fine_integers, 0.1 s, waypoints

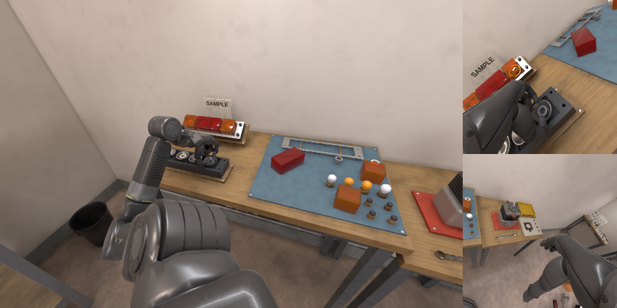R 431 -57 337, 0 0 -100, 100 0 0, 96, tips 15 -12 123, 21 106 124, 4 106 125, -13 107 122, -28 104 102. L 156 628 49, 11 -5 -99, -84 -54 -6, 18, tips 16 -24 107, 17 -70 108, 6 -43 70, -10 -41 62, -22 -40 56. Base. Head 69 36. Camera 63 84 485, 25 76 -60, 93 -36 -7
43120,-5731,33741,22215,22194,-48,9600,1495,-1203,12307,2111,10564,12424,395,10632,12533,-1254,10667,12163,-2815,10435,10223,15622,62814,4878,-27439,15005,-1845,1795,1640,-2365,10657,1680,-6979,10825,633,-4342,6990,-959,-4123,6200,-2194,-4049,5642,0,0,0,12006,6211

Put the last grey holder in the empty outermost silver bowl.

43128,-5733,33737,22228,22209,-17,9600,1492,-1201,12307,2112,10562,12425,393,10631,12533,-1256,10666,12164,-2816,10434,10224,15629,62814,4871,-27456,15010,-1764,1662,1686,-2445,10661,1680,-6879,10825,633,-4332,7353,-957,-4115,6538,-2097,-3948,5959,-3,-3,7,11937,6216
